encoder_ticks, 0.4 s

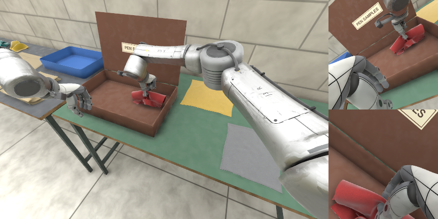R joints 93 18 -91 49 -114 72 -94, 782 4 888, 0 0 -100, 88 -48 0, 0, tips 18 38 122, 20 54 123, 7 48 68, -11 47 61. L joints 73 81 -69 111 -103 53 -145, 586 257 974, 0 0 -100, -95 32 0, 25, tips 15 -30 135, 25 -71 135, 7 -71 135, -11 -72 131. Torso joints 668. Base. Camera 135 -9 1373, 72 -9 -69, -12 -99 0
3105,2257,1015,2606,755,2871,974,0,18,38,122,20,54,123,7,48,68,-11,47,61,2875,2969,1265,3316,871,2654,396,25,15,-30,135,25,-71,135,7,-71,135,-11,-72,131,668,0,0,2048

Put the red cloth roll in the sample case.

3104,2256,1007,2648,748,2882,1017,0,20,55,115,23,40,115,7,48,68,-11,46,61,2875,2969,1265,3316,871,2653,396,25,15,-30,135,25,-70,135,6,-71,135,-11,-72,131,668,0,0,2048
